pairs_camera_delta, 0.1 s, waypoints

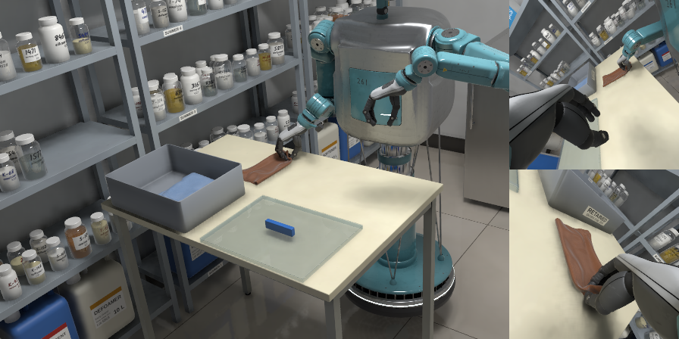R 128 -45 2196, 4 89 45, -100 1 6, 5, tips 16 40 121, 21 58 123, 4 62 123. L 376 -144 1763, 3 88 47, 94 13 -32, 30, tips 15 -24 125, 21 -69 126, 4 -69 126. Base. Camera 953, -12 -89 -44

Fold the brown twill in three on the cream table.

R: position x=-4 y=+2 z=+1 rotation rx=+0.0 ry=-0.1 rz=+0.2 grip=-3 thumb thumb_x=+0 thumb_y=+4 thumb_z=+0 index index_x=+0 index_y=-2 index_z=+0 middle middle_x=+0 middle_y=-2 middle_z=+0 | L: position x=+0 y=+0 z=+0 rotation rx=+0.0 ry=+0.4 rz=+0.2 grip=+1 thumb thumb_x=-1 thumb_y=-2 thumb_z=+0 index index_x=+0 index_y=+1 index_z=+0 middle middle_x=+0 middle_y=+1 middle_z=+0 | base forward=+0 left=+0 turn_left=+0.0
